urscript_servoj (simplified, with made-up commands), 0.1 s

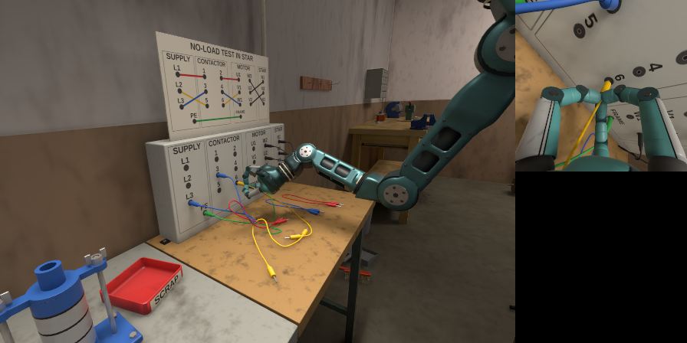R joints 3 21 91 38 -70 36, 694 37 105, 94 -1 -35, 16 -87 47, 3, tips 0 -10 137, 8 5 137, -9 5 137. Torso joints 589. Base. Camera 194 667 381, 55 -79 -27, -82 -57 -4
servoj([0.0537, 0.3588, 1.5816, 0.6655, -1.2235, 0.6290])
rq_move(250)
set_thumb([0.000, -0.010, 0.137])
set_index([0.008, 0.005, 0.137])
set_middle([-0.009, 0.005, 0.137])
set_torso([0.589])
set_base([0.000, 0.000, 0.0000])

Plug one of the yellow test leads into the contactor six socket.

servoj([0.0536, 0.3690, 1.5637, 0.6672, -1.2180, 0.6255])
rq_move(255)
set_thumb([0.000, -0.005, 0.136])
set_index([0.003, 0.002, 0.136])
set_middle([-0.004, 0.002, 0.137])
